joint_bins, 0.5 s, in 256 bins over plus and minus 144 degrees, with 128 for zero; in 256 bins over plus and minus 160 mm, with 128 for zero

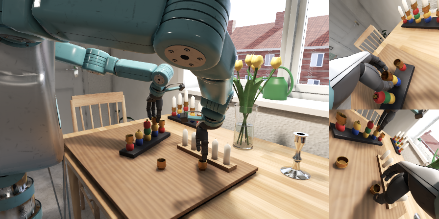R joints 86 58 -110 91 102 -26 -29, 511 -276 84, 0 0 -100, 64 77 0, 52, tips 15 13 124, 24 80 125, 7 81 125. L joints 78 -12 -87 46 47 -110 136, 540 31 126, 0 0 -100, -17 -99 0, 35, tips 15 -22 125, 24 -72 125, 7 -72 125. Torso joints 302. Base. Camera 19 -706 374, 60 77 -23, 79 -62 0

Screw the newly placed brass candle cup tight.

128 128 128 128 128 128 128 138 128 128 128 128 128 128 128 128 128 128 129 128 130 128 128 127 62 128 122 128 128 134 128 128 133 128 128 128 128 128
